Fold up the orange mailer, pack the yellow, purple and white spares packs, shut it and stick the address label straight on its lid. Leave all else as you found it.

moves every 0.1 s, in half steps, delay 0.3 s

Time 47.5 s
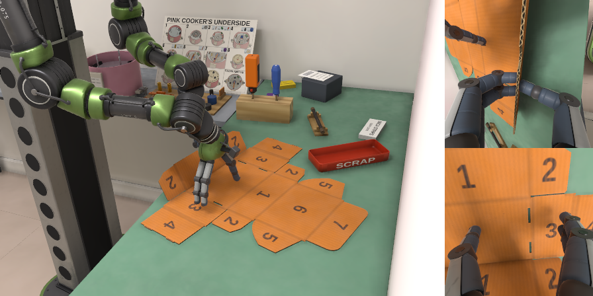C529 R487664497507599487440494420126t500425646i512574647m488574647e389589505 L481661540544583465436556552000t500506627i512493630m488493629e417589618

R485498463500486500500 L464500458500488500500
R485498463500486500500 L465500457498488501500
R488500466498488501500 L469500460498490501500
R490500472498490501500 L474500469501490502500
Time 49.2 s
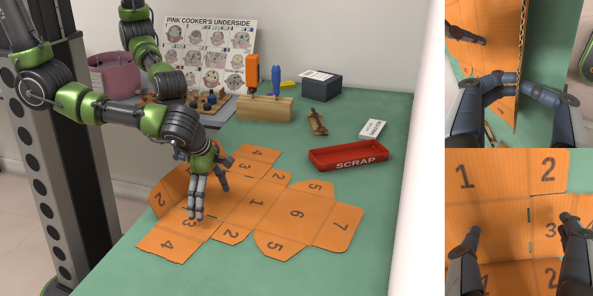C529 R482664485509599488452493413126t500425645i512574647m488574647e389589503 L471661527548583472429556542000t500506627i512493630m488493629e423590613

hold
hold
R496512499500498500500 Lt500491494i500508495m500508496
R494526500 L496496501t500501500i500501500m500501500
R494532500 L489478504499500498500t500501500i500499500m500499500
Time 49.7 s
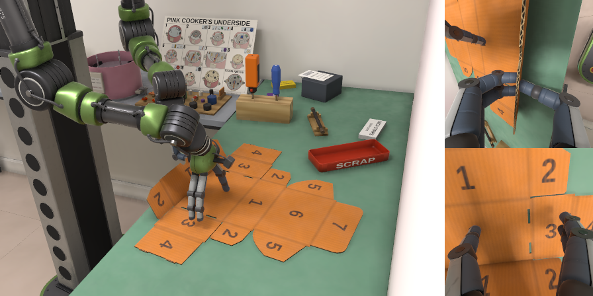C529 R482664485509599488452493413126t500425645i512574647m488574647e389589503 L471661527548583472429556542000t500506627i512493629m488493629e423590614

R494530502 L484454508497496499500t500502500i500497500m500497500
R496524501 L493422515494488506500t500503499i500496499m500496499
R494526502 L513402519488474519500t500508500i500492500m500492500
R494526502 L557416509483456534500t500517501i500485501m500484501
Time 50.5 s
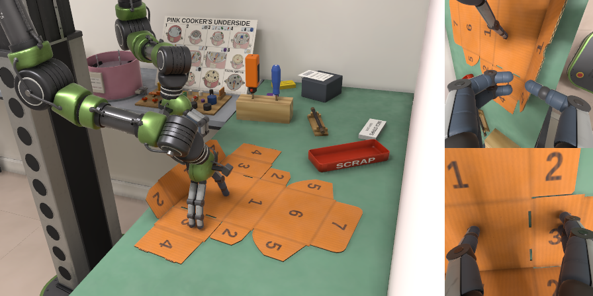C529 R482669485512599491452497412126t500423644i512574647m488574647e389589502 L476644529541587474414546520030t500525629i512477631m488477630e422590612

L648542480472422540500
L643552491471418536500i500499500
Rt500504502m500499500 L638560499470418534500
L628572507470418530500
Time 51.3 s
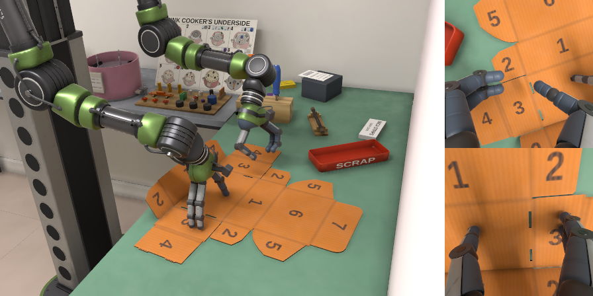C529 R482669485512599492453498412126t500424645i512574647m488575646e389589502 L522659524524593470427496431043t500531629i512470631m488470630e448588592

Rt500504501 L517522505494486502500
Rm500497501
hold
R494520502
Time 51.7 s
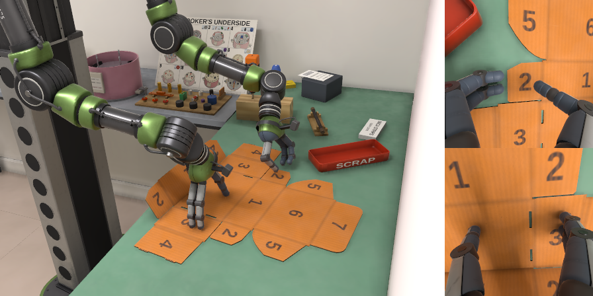C529 R482669485512599492453498412126t500424646i512574647m488575646e389589502 L531668526524592468445485417044t500531629i512470631m488470630e455586591

Rt500505502
R495522504m500496502 L496506499
R496524506 L493516498
R497526510 L490520495500498500500
R496528512 L490514489
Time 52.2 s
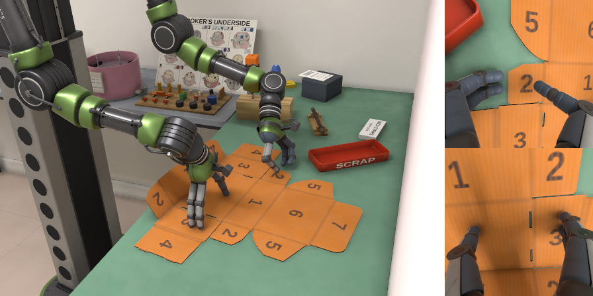C529 R482669485512599491453498412126t500424645i512574647m488575646e389589502 L531668526525591468446485417044t500531629i512470631m488470630e455586591

Rt500504502m500494502 L490508484
R495528510490500508500 L489504481
Rm500493503 L492504484m500500501
Rm500492503 L493502488497502503500
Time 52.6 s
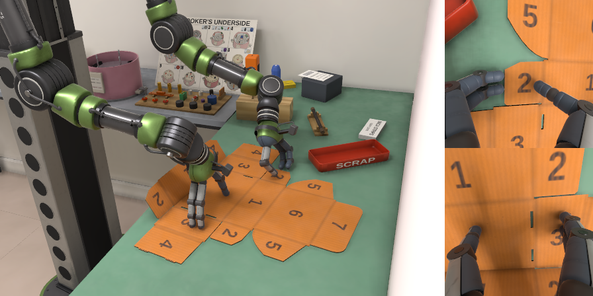C529 R482669486513599492453499412126t500427646i512574647m488577646e389589502 L529671524525591468446486417044t500531629i512470631m488470630e455586590

R494530506t500500501 L497500492493504505500m500505501
Rm500492503 L499496496489506506500m500508501
Rt500498500m500492503 L499492498488506507500m500510501
Rm500492503 L499488498486506507500m500511500
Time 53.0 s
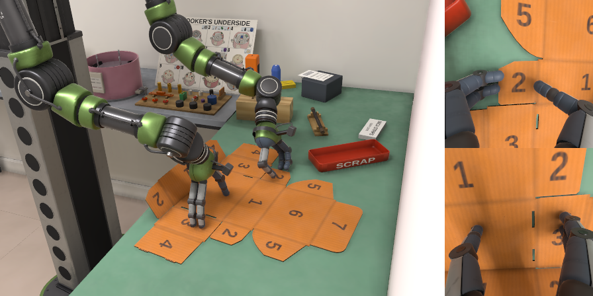C529 R483668486514599493453500412126t500428647i512574647m488576646e389589502 L528670522524591467446485417047t500531629i512470631m488464630e455586590

Rt500498499m500492503 L501486496484506510500m500513499
Rt500497499 L501484496484506508500m500514497
Rm500491504 L500482494486506507500m500516496
Rt500497499 L500482494486506507500m500517496
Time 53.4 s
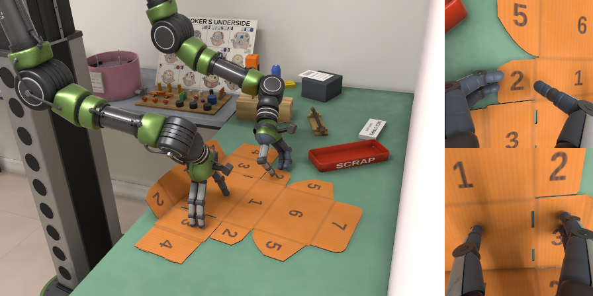C529 R483668486513599492453500412126t500427647i512574647m488575646e389589502 L528668523519590461444477420047t500531629i512470631m488462633e456585590

Rt500497498 L499484492488506507500m500519495
Rt500497498 L496484489m500520494
Rt500496498m500490503 L494480483m500521494
Rt500497498 L490474478m500522493
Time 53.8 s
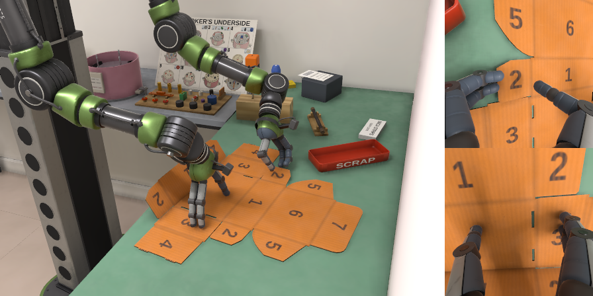C529 R483668486513599492453499412126t500426647i512574647m488575647e389589502 L528665523515587454443469424047t500531629i512470631m488463633e458585591

Rt500498499 L484468468m500522493
Rm500489503 L476466458m500522494
R491528505 L470470447501500502500m500518495
Rm500489504 L470476445504496499500m500509498
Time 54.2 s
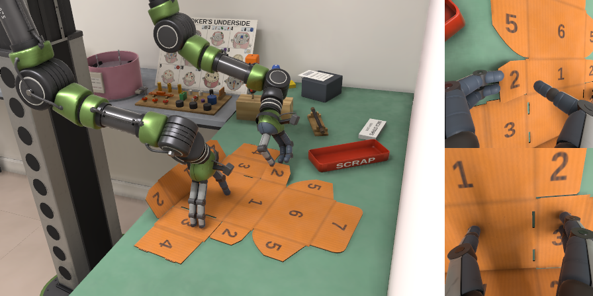C529 R483669486513599491453498412126t500424645i512574647m488576646e390589502 L527660521514587453442468425044t500531629i512470631m488469629e456585591

Rt500501501m500489504 L470486445507496495500m500502500
Rt500502501 L470500445509494495500m500497502
L471514444511494494500m500494503
Rt500503502 L472526446512494493500m500492503
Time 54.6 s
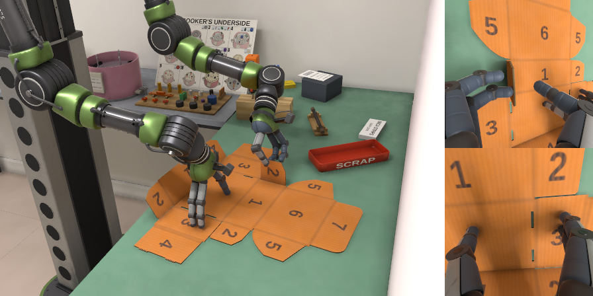C529 R483669486512599491453497412126t500422644i512574647m488574646e390589502 L522656512515588455443470424036t500531629i512470631m488485625e452587590

Rt500503502 L473536450512496491500m500491503
Rt500504502 L477542455510496492500m500491503
L480544463509496495500m500492503
Rt500505502 L485542471507496495500m500494502
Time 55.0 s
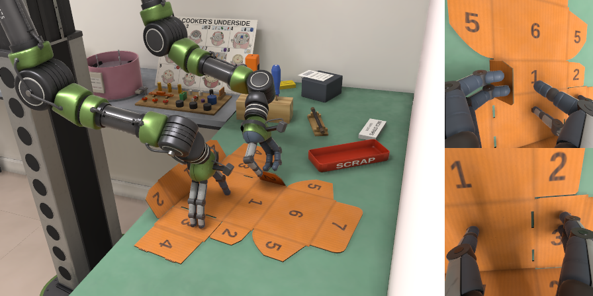C529 R483669486512599491453498412126t500422645i512574647m488574646e389589502 L517660503520590462444478420040t500531629i512470631m488477629e450586587

Rt500505502 L503530478m500495501
Rm500489504 L530510478
Rt500506502 L567492478498500494500
L598482484491500486500
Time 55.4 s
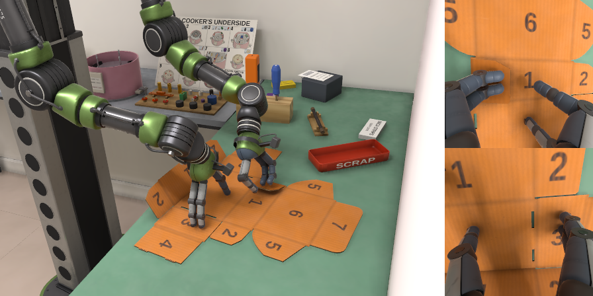C529 R483669486512599491453498412126t500423645i512574647m488575646e390589502 L514667497523591466446483418044t500531629i512470631m488469631e452585583

Rt500506503m500488504 L600480500484502480500m500500501
Rt500507503 L578480527482502479500m500501500
L544482539485502482500
L520488531m500502499
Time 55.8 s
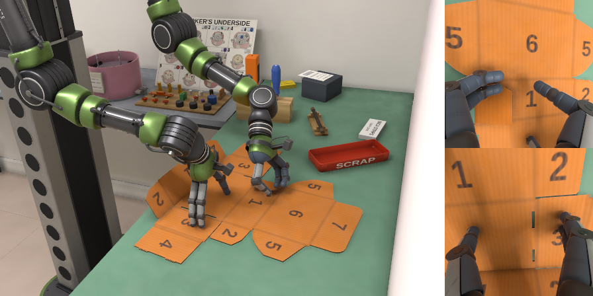C529 R483669486512599491453498412126t500423644i512574647m488575646e390589502 L528665494529588462444484419045t500531629i512470631m488468631e461581577

Rt500507504m500487505
Rt500508504
hold
hold
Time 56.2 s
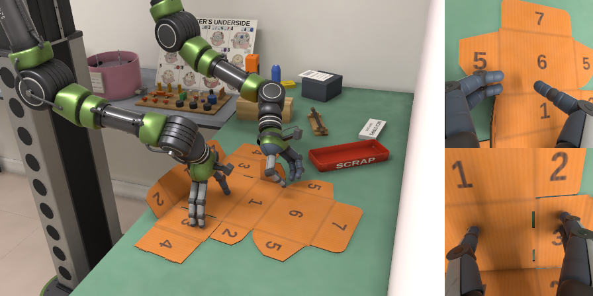C529 R483669486513599491453498412126t500424645i512574647m488575646e389589502 L534662499535583456442483420044t500531629i512470631m488469631e460582581

Rt500508503m500486504
hold
Rt500509503 L503502501
hold
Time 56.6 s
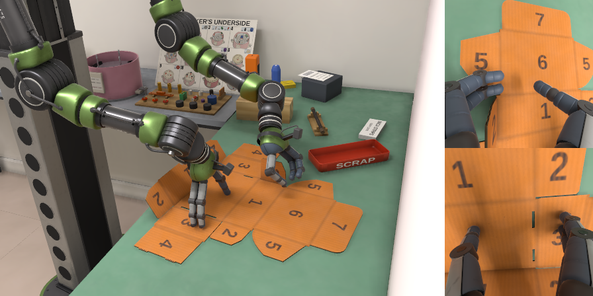C529 R483669486512599491453498412126t500424645i512574647m488575646e389589502 L534662499535583457442483420044t500531629i512470631m488470631e460582581

hold
L503502501
Rt500510504m500485505
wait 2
R491526503 L493500505
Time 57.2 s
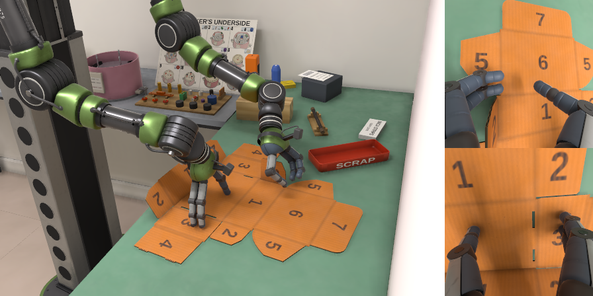C529 R483669486512599491453498412126t500424645i512574647m488575646e390589502 L534663499535583457442483420044t500531629i512470631m488470631e461582581

R490524502m500484505 L486500507
R490522502t500511504 L480500509
R489520500 L478498510
L480490509497502497500
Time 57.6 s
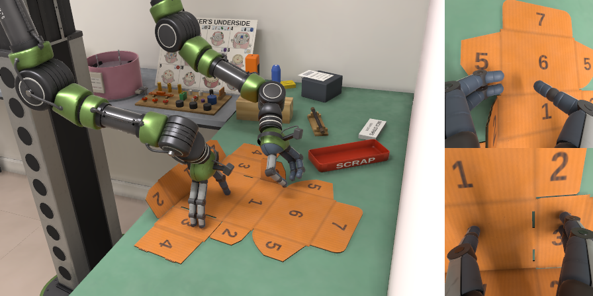C529 R483669486512599491453498412126t500424645i512574647m488575646e389589502 L533663499535583457442483420044t500531629i512470631m488470631e460582582

Rt500512505 L482478509492504495500
L481472511488504491500
Rt500513505 L477468513488504490500
Rm500488504 L475470513488504490500
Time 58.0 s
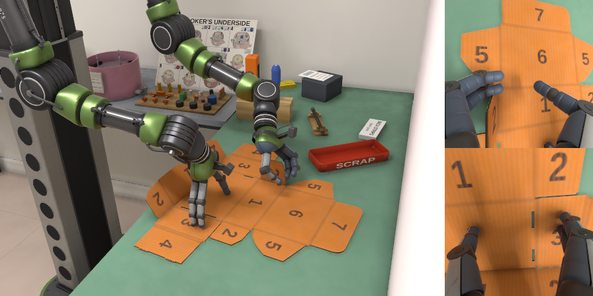C529 R483669486512599491453497412126t500423645i512574647m488572647e389589502 L530661501536582455441482421044t500531629i512470631m488469631e455585585

R490522502492500503500t500514505 L473472514488504490500m500501499
R488522502492502501500 L469474515488502490500m500502499
R488522502489502498500t500514505m500489503 L468476516488502490500
R488522502487502494500t500514505 L466478517488502490500
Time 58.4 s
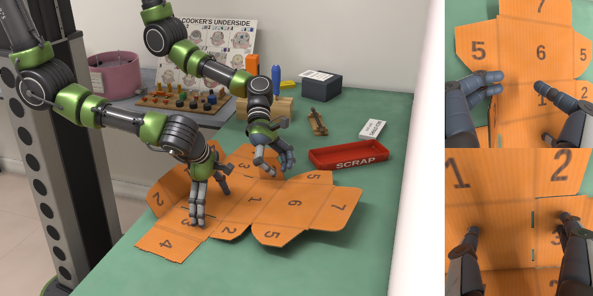C529 R483668486512599490453497412126t500423645i512574647m488572648e389589502 L527656502539576448438480424044t500531629i512470631m488469631e448587590

R485522501487500492500m500490503 L464482517490504491500
R485522501486500490500t500515505 L462484518490504491500m500503498
R485522501486502490500m500491503 L463486520488504491500
R485522501486502490500 L463490520488504490500
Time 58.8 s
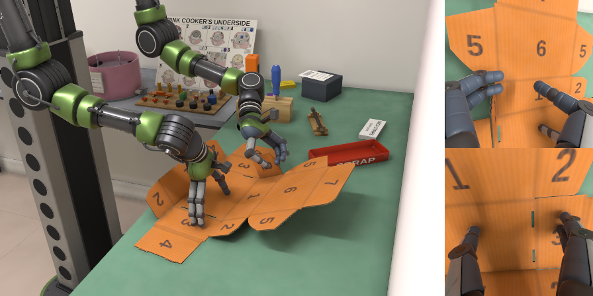C529 R483668486516598488453497412126t500424645i512574647m488572647e387589503 L523652504543570443435479427044t500531629i512470631m488469631e443589593

R485522501486502490500m500492503 L461492521488504490500
R485522501486502490500 L460496519488504490500
R485522501486502490500 L460498519488502490500
R485524501488502490500t500515505m500493502 L458502519488504490500m500501500
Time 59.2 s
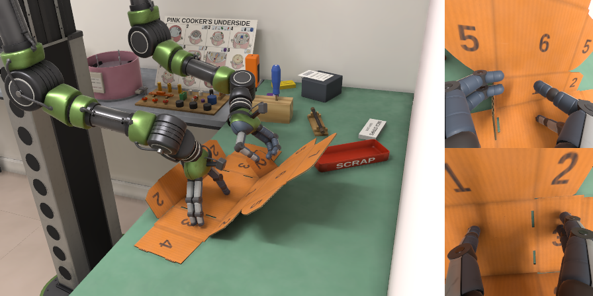C529 R482668487526595482452496412126t500424645i512574647m488572647e380590505 L517648508545563436431479431043t500531629i512470631m488470630e434590599

R485524501488502490500 L459504521488504490500
R485524501488502491500 L459508521490504491500
R485524501488502491500t500515505m500493502 L461512521490504491500m500500501
R487524500490502495500 L462514518488504490500
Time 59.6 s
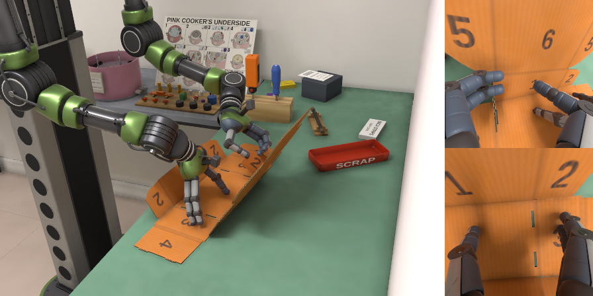C529 R482668487534591477452496412126t500425645i512574647m488573647e375591507 L511647511547555431428479434043t500531629i512470631m488471630e428591603

R487524498 L466516517488504490500m500499501
Rm500494502 L476518511493496488500
L488518502496486484500
Rt500515506 L497518497500478481500m500497502
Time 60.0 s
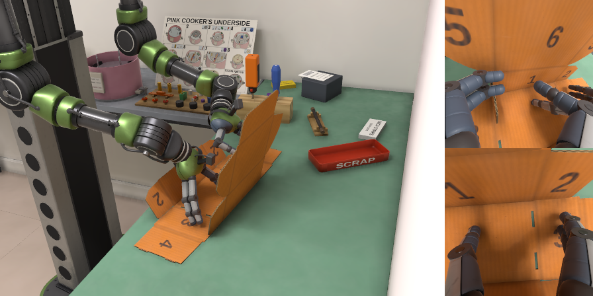C529 R482668487540588474451496413126t500425645i512574647m488573647e372591508 L505648514549548427425480437043t500531629i512470631m488472630e423591606

L500518494501474480500
L502520493501474480500
R489524498496502506500t500515505m500495502 L505518492500474481500m500495503
L506520494500474481500
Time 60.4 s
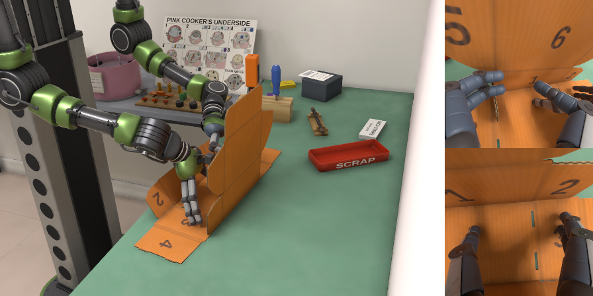C529 R482668487540588473451496413126t500425646i512574647m488573647e372591508 L504649514561541432430488430042t500531629i512470631m488473629e419590609

Rm500496502 L507520495498474482500m500494503
hold
R490524497 L504518499m500493504
Rt500514504
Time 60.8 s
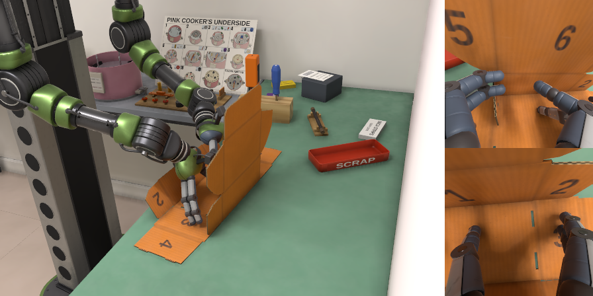C529 R481668487541587473451496413126t500425646i512574647m488573647e372591508 L504650514575533443440497420042t500531629i512470631m488473629e419590611

Rm500496501 Lm500494504
Rm500497501 L504516499499500503500
hold
hold
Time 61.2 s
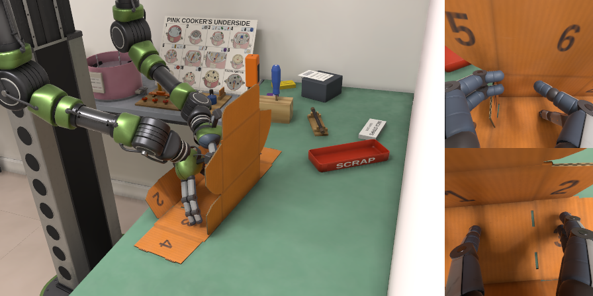C529 R481668487541587473451496413126t500425646i512574647m488573647e372591508 L505650514578530446443499418044t500531629i512470631m488470630e420590612

hold
Rm500497501 Lm500497503
Lm500498503
R489518498496502508500
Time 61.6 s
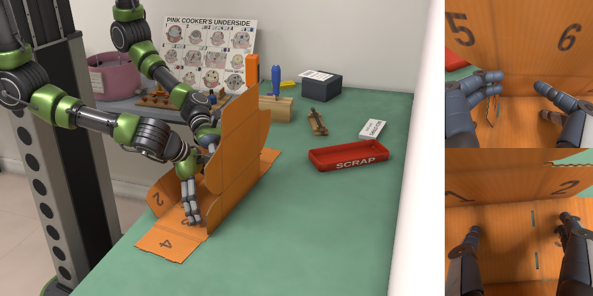C529 R481668487541587473451496413126t500425646i512574647m488573647e372591508 L504650514579531446444500417045t500531629i512470631m488468631e420590612

R486496497500502513500t500513504m500498501 Lm500499503
R480466497503502520500
R467426497510502526500m500500501 Lm500500503
R454392502515504531500t500498500m500502499
R430384513522508532500t500490497
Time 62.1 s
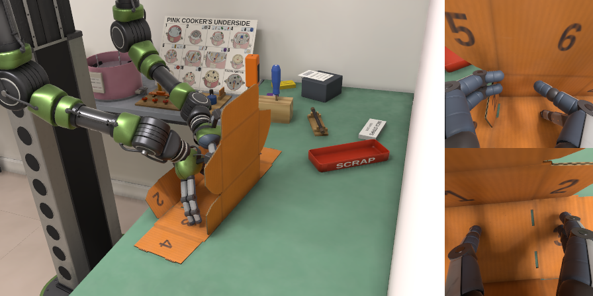C529 R480667488538589474450496413125t500431647i512574647m488572648e371591508 L504650514579531446444500417045t500531629i512470631m488468631e419590612

R409396524526512531500t500489497 Lm500499502
R390430544527516522500t500492497 Lm500499502
R383468564526518514500
R379504578526520508500
